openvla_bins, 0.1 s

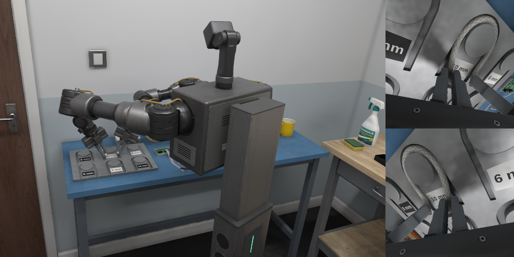R -368 111 1636, -45 87 20, 88 41 23, 8. L -431 118 1610, 34 79 51, 71 -57 41, 8. Base. Camera 810, 6 -92 -39

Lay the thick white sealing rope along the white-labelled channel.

128 129 129 130 127 124 0 128 129 129 128 128 128 0 128 128 128
